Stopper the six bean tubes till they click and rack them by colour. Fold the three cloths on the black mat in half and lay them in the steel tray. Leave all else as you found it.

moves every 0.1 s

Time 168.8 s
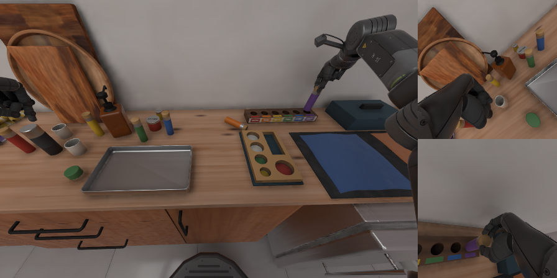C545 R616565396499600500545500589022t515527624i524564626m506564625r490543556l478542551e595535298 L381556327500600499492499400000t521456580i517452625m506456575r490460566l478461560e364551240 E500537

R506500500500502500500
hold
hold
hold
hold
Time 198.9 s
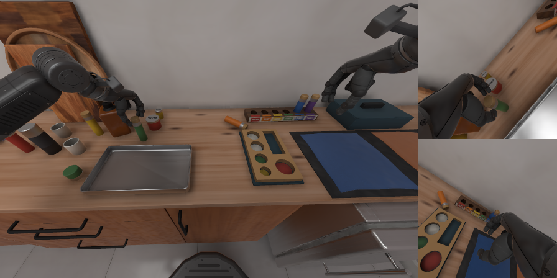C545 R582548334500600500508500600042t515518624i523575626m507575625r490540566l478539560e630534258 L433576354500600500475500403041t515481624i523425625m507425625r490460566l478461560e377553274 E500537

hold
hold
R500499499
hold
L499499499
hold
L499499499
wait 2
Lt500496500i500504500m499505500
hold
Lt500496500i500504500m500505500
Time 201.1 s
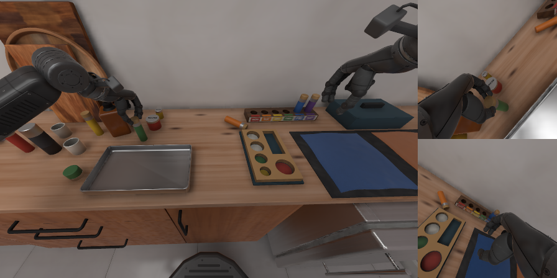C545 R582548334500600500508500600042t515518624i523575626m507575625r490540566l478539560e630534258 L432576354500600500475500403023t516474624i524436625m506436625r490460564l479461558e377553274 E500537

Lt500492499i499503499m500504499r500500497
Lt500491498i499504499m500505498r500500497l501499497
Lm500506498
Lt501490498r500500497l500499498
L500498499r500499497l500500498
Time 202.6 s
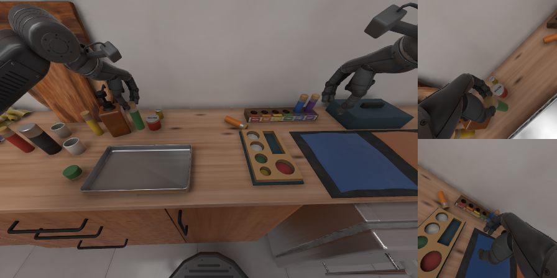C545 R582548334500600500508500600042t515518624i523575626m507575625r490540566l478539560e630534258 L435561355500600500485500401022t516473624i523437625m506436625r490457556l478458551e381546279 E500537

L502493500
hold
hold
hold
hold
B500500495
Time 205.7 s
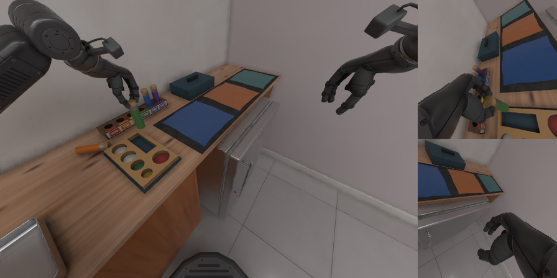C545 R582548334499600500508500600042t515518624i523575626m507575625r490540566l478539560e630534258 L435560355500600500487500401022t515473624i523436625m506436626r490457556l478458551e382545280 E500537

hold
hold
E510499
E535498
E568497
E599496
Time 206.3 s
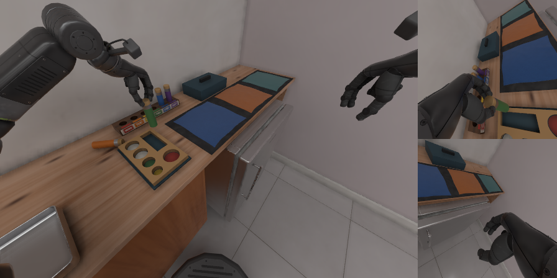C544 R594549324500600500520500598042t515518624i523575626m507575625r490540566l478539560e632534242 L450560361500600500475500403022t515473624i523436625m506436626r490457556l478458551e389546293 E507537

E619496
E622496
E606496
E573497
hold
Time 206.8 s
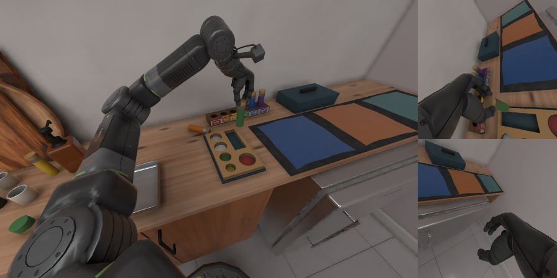C541 R629550258500600500570500572042t515518624i523575626m507575625r490540566l478539560e618535169 L529561368500600500427500432022t515473624i523436625m506436626r490457556l478458551e441547343 E540536

hold
hold
hold
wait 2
L499499500
L500499503500499500500
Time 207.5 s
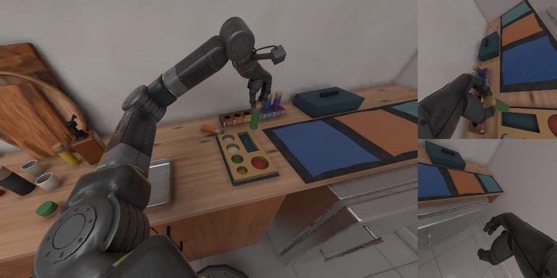C541 R631550250500600500574500568042t515518624i523575626m507575625r490540566l478539560e614535162 L537561366500600500423500436022t515473624i523436625m506436626r490457556l478458551e447547347 E543536

L501499508500497500500
L502499515500495500500t500488497m500508496
L503499520500493500500
L505499524501492500500
L506499526501491500500
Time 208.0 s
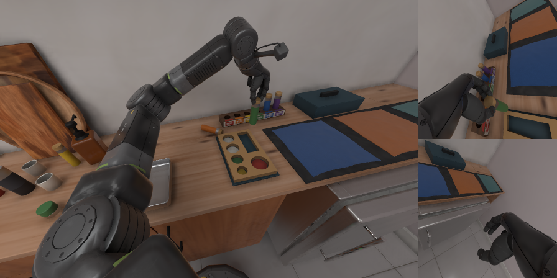C541 R631550250500600500574500568042t515518624i523575626m507575625r490540566l478539560e614535162 L539561375500600500430500429022t515473624i523437625m506436625r490457556l478458551e451546347 E543536

L507499526501491500500
L506499527500491500500
L507499526500491500500
L508500527501491499500
L509500527501491499500
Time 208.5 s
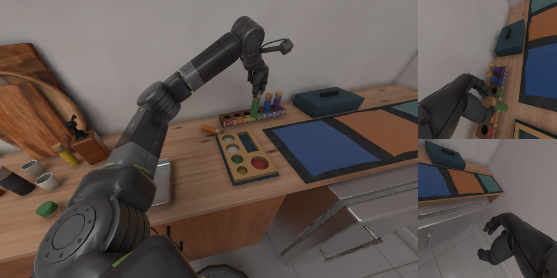C541 R631550250500600500574500568042t515518624i523575626m507575625r490540566l478539560e614535162 L543562388500600500441500419022t515473624i523437625m506436625r490457556l478458551e459545347 E543536

L509500528501491500500
L511500529500491500500
L512501531501491500500e530492496
L513502531501491500500e533491494
L513503529501491500500e532492491
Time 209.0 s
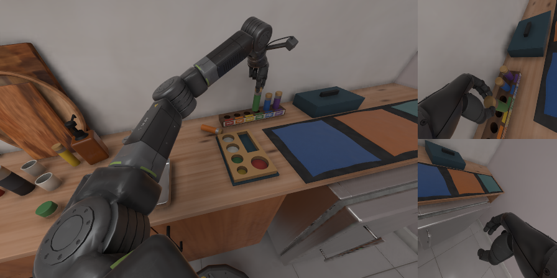C541 R631550250500600500574500568042t515518624i523575626m507575625r490540566l478539560e614535162 L549563403499600500454499411022t515473624i523437625m506436625r490457556l478458551e471542345 E543536

L511503524501493499500
L507504518501495500500
L503506510501497500500
L501507504
L500508501
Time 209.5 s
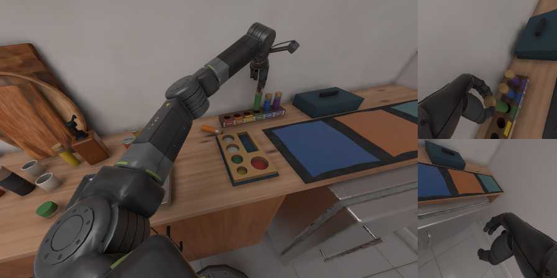C541 R631550250500600500574500568042t515518624i523575626m507575625r490540566l478539560e614535162 L552566410499600500460500408022t515473624i523437625m506436625r490457556l478458551e481542343 E543536

L499507500
hold
hold
L499499499
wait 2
L499500499499500499500
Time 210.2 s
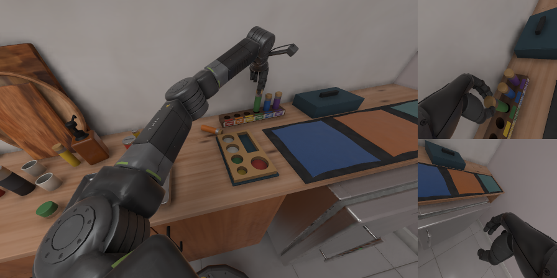C541 R631550250500600500574500568042t515518624i523575626m507575625r490540566l478539560e614535162 L552568410500600500460500408022t515473624i523437625m506436625r490457556l478458551e480543343 E543536

hold
L499500499498500498500
L500499499
hold
hold
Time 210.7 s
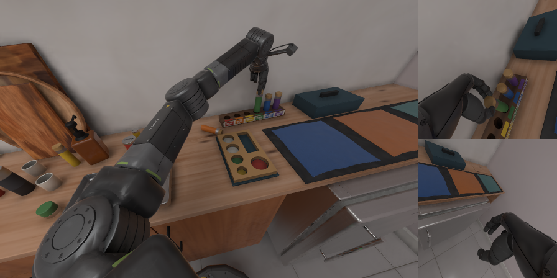C541 R631550250500600500574500568042t515518624i523575626m507575625r490540566l478539560e614535162 L552569409502600498460499408022t515473624i523437625m506436625r490457556l478458551e480543343 E543536

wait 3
L498501500
L498502500
L498503500
L498503499
L498503499
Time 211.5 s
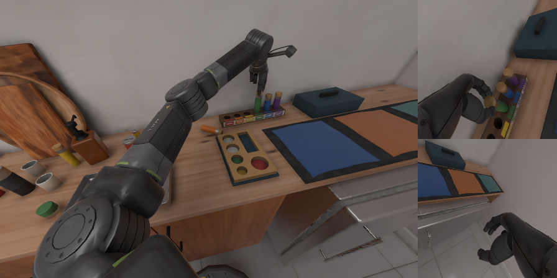C541 R631550250500600500574500568042t515518624i523575626m507575625r490540566l478539560e614535162 L552570410501600498460499408022t515473624i523437625m506436625r490457556l478458551e480544344 E543536

L499503499
hold
hold
hold
L498502499m500507498
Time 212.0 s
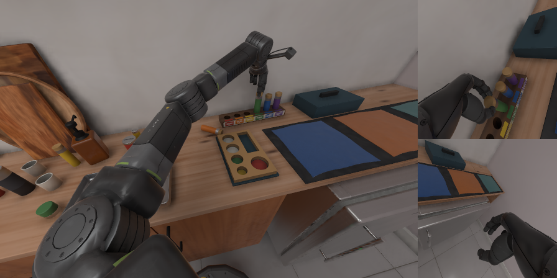C541 R631550250500600500574500568042t515518624i523575626m507575625r490540566l478539560e614535162 L552571410502600498460499408022t515473624i523437625m506436625r490457556l478458551e479545344 E543536

L498505499
L498507500
L499507500
L499506499
L499505499
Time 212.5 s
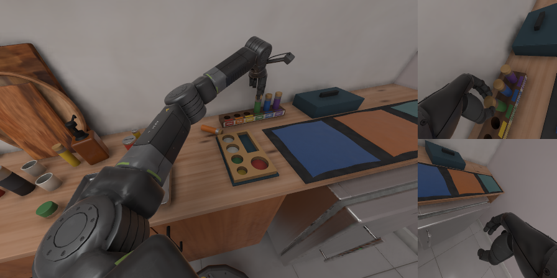C541 R631550250500600500574500568042t515518624i523575626m507575625r490540566l478539560e614535162 L552575410501600498460499408022t515473624i523437625m506436625r490457556l478458551e478547344 E543536

L499504499
L499503500
hold
hold
hold
L499499499t500494499i500503499m500504499
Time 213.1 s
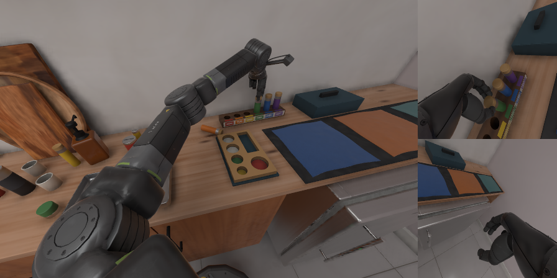C541 R631550250500600500574500568042t515518624i523575626m507575625r490540566l478539560e614535162 L552576410502600498460499408022t515473624i523437625m506436625r490457556l478458551e478548345 E543536

Lt500499500i500500501m500501500
Lt500501500i500499500m500499500
L499498500t500501500i500498500m500498500
Lt500502500i500498500m500498500
Lt500502500i500497500m500497500
L499498499t500506500i500492500m500492500r500500503l501502502
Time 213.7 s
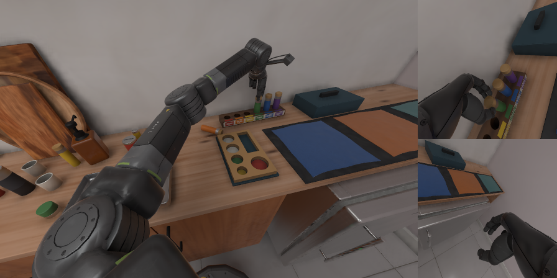C541 R631550250500600500574500568042t515518624i523575626m507575625r490540566l478539560e614535162 L552576410501600498460499408028t515476624i523434626m506433626r490457556l478458551e478547344 E543536

L499497499t500506500r500501504l500501503
Lt500503500r500503504l500502506
Lr500502505l500501504
Li500499500r500500504
Lr500499503l501500502
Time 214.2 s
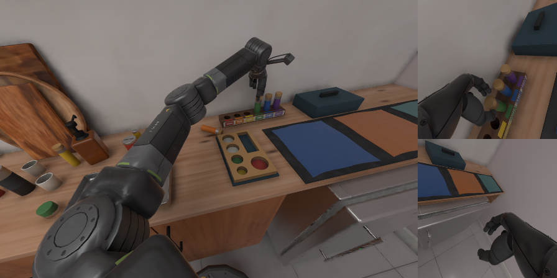C541 R631550250500600500574500568042t515518624i523575626m507575625r490540566l478539560e614535162 L552575410501600498460499408040t515481624i524426626m506426626r490460563l478461557e478547344 E543536

Lr500500502
L499496499r500500502l500500502
L499492499
L499486500
L498481500
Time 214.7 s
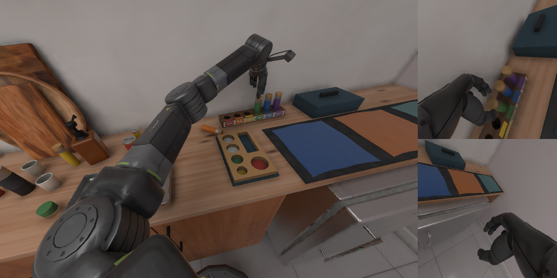C541 R631550250500600500574500568042t515518624i523575626m507575625r490540566l478539560e614535162 L552572410502600498460499408040t515481624i524426626m506426626r490459566l478461559e479546344 E543536

L497481499
L495486497
L490492495
L482494492500501500500
L474496489
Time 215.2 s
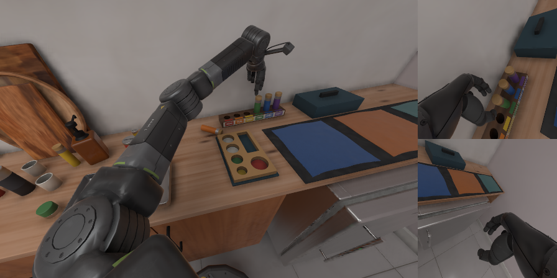C541 R631550250500600500574500568042t515518624i523575626m507575625r490540566l478539560e614535162 L548567408501600499459499409040t515481624i524426626m506426626r490459566l478461559e476544345 E543536

L468497486500502500500e460505508
L463498484500503500500e456504507
L461498483500503501500e456504504
L462497482500503501500e458506501
L464498482501503501500e460505499
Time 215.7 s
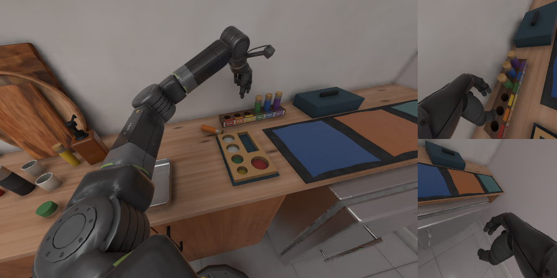C541 R631550250500600500574500568042t515518624i523575626m507575625r490540566l478539560e614535162 L531566400501600500456500410040t515481624i524426626m506426626r490459566l478461559e455547347 E543536

L466499482501502501500
L470501482501502503500
L473503481502502505500
L474506480504502508500
L475510479506502510500
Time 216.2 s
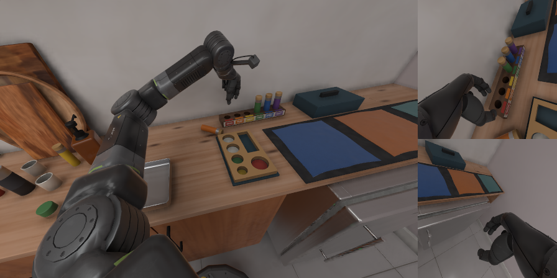C541 R631550250500600500574500568042t515518624i523575626m507575625r490540566l478539560e614535162 L516568391493600505453501412040t515481624i524426626m506426626r490459566l478461559e439549345 E543536

L475513478507502512500
L476517478507502514500
L478518480507501514500
L480521482506501512500
L481522485505501510500
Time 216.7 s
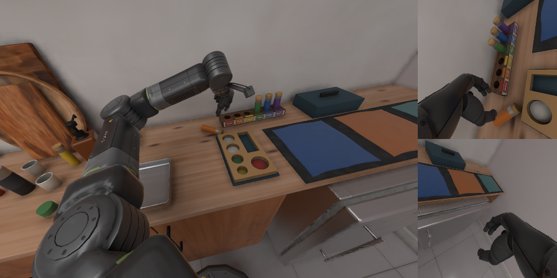C541 R631550251500600500574500568042t515518624i523575626m507575625r490540566l478539560e614535162 L505577382473595517450501413040t515481624i524426626m506426626r490459566l478461559e431551343 E543536

L483521489503501507500
L486520493502501504500
L488520498e488503495
L490520501
L492518503
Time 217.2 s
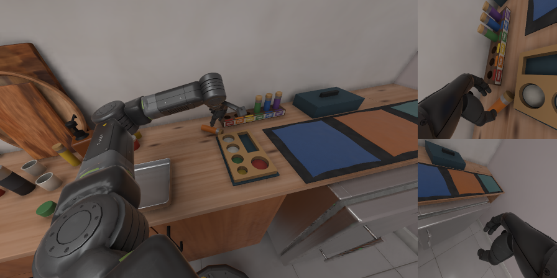C541 R631550251500600500574500568042t515518624i523575626m507575625r490540566l478539560e614535162 L499587380468593519449500414040t515481624i524426626m506426626r490459566l478461559e425554341 E543536

L494515503
L496512503
L497509502
L498506502
hold
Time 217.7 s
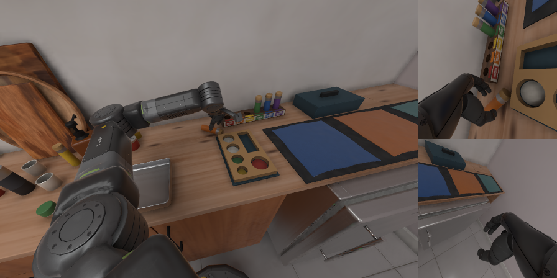C541 R631550251500600500574500568042t515518624i523575626m507575625r490540566l478539560e614535162 L497593382468593519449500414040t515481624i524426626m506426626r490459566l478461559e422556340 E543536

hold
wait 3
L499500499
L499502500
L498504500
L497506501
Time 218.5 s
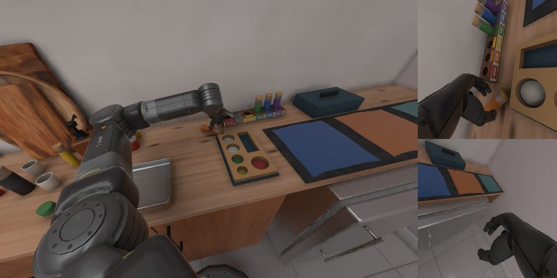C541 R631550251500600500574500568042t515518624i523575626m507575625r490540566l478539560e614535162 L497594382468593519449500414040t515481624i524426626m506426626r490459566l478461559e422556340 E543536

L497507501
L497507501
L497506501
L497505501
L497505500
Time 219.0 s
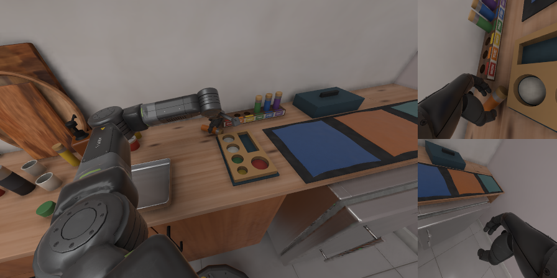C541 R631550251500600500574500568042t515518624i523575626m507575625r490540566l478539560e614535162 L496598383468593519449500414040t515481624i524426626m506426626r490459566l478461559e421557339 E543536

L497505500
L498505500
L498503500
L499501500
hold
hold
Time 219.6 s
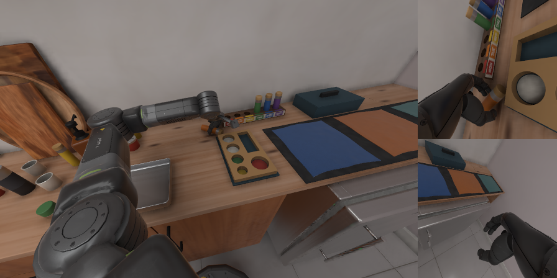C541 R631550251500600500574500568042t515518624i523575626m507575625r490540566l478539560e614535162 L495600383468593519449500414040t515481624i524426626m506426626r490459566l478461559e420557339 E543536

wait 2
Lt500495500i500506499m500506499
hold
Lt500495500i500505500m500506500
Lt500496500i500503500m500505500
Lt500496500i500504500m500505500
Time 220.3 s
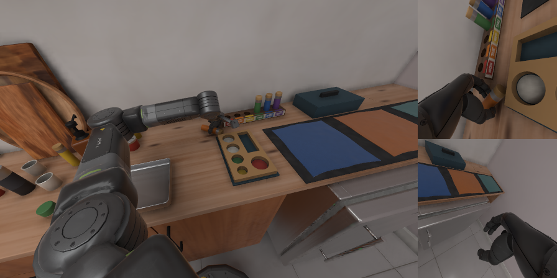C541 R631550251500600500574500568042t515518624i523575626m507575625r490540566l478539560e614535162 L495600383468593519449500414028t515475624i524432625m506433625r490459566l478461559e420557339 E543536

Lt500501500i500504500m500501500
Lt500496499i500501500m500502499
Lt501488497i499503499m500505498r500500498l501500499
Lt502481495i499506498m500508497r500500497l501500497
Lt502481495i499508498
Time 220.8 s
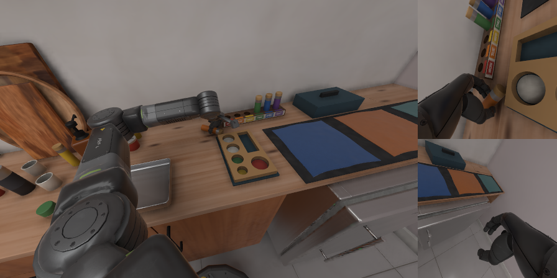C541 R631550251500600500574500568042t515518624i523575626m507575625r490540566l478539560e614535162 L495600383468593519449500414025t515474624i523433625m507434625r490459563l479461557e420557339 E543536

Lm499510496r500500497l501500497
Li499509497r500500497
Ll500500498
Lt501482495i499509498m500509497r499500497l500500498
hold
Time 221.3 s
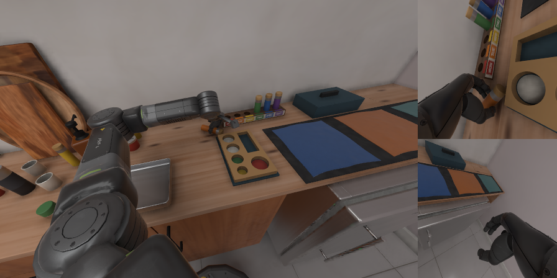C541 R631550251500600500574500568042t515518624i523575626m507575625r490540566l478539560e614535162 L495600383468593519449500414024t515474624i524434625m506434625r490460559l479460554e420557339 E543536

Lr500499497l500499498
L499496499
L498492499
L497488500r499499499l500499499
L497485500
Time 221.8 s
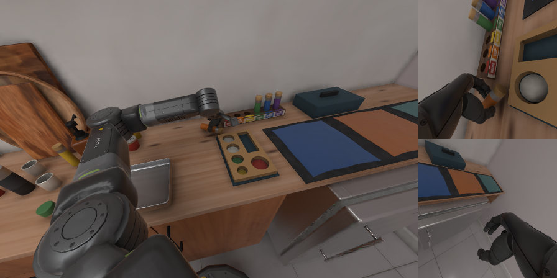C541 R631550251500600500574500568042t515518624i523575626m507575625r490540566l478539560e614535162 L495597383468593519449500414024t515474624i524434625m506434625r490458557l478459552e420557338 E543536

L497483499
L498483499r500499499
L499483498
L499483498
L499483498
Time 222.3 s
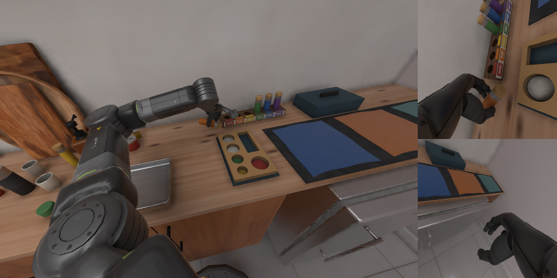C541 R631550251500600500574500568042t515518624i523575626m507575625r490540566l478539560e614535162 L494589383468593519449500414024t515474624i524434625m506434625r490457556l478459551e420555338 E543536

L499483498
L499483497
L500485497
L500489497
L500492498
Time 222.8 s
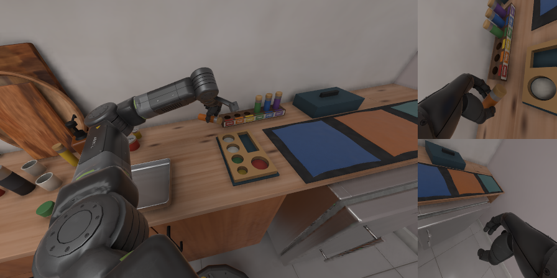C541 R631550251500600500574500568042t515518624i523575626m507575625r490540566l478539560e614535162 L494583382468593519449500414024t515474624i524434625m506434625r490457556l478459551e420554339 E543536

L499495499
hold
hold
L500498500500499499500
L501498500500498498500
L503497501501497496500
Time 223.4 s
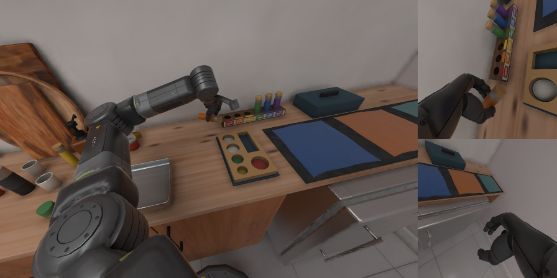C541 R631550251500600500574500568042t515518624i523575626m507575625r490540566l478539560e614535162 L494582382469593519451501413024t515474624i524434625m506434625r490457556l478459551e421554339 E543536

L503498502501496494500
L504497503501495492500
L504497503501494490500e496497498
L505497504501494489500
L506496504502493488500
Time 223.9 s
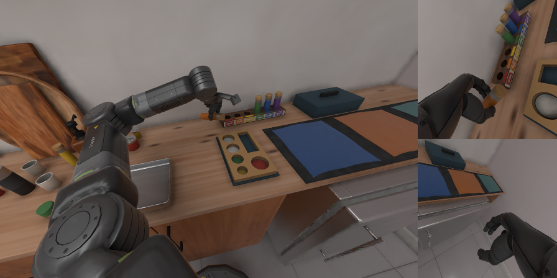C541 R631550251500600500574500568042t515518624i523575626m507575625r490540566l478539560e614535162 L497581384482597518460510409024t515474624i524434625m506434625r490457556l478459551e420553338 E543536

L507496505502492487500
L507496505502492486500
L506497505502492486500
L507497505502492487500
L507496505502491487500
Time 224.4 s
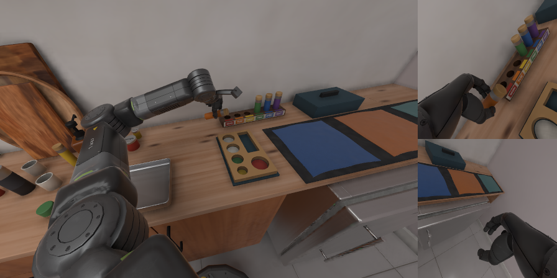C541 R631550251500600500574500568042t515518624i523575626m507575625r490540566l478539560e614535162 L501580387501598520476520405024t515474624i524434625m506434625r490457556l478459551e419554338 E543536

L507496505501491486500
L507497505501492486500
L507497505502492486500
L507497504502492487500
L507497504502492486500
